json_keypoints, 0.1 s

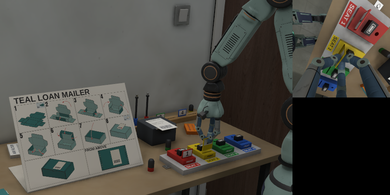R 271 -1 92, -1 0 -100, 90 -43 0, 0, tips 0 -9 147, 6 4 146, -6 4 146. Base. Camera -263 1409 702, 47 -83 -30, -86 -51 5
{"arm": {"points": [272.0, -1.3, 211.8, 262.3, 3.0, 91.9, 280.4, -5.6, 91.8], "thumb": [0.0, -9.0, 146.7], "index": [5.8, 4.3, 145.7], "middle": [-5.6, 4.1, 146.1]}, "base": [0.0, 0.0, 0.000]}

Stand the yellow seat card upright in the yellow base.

{"arm": {"points": [274.5, -3.5, 209.8, 259.2, 4.0, 90.2, 284.6, -7.6, 89.4], "thumb": [-1.0, 8.2, 136.7], "index": [-10.8, -8.9, 132.8], "middle": [9.5, -9.6, 133.2]}, "base": [0.0, -0.1, 0.000]}
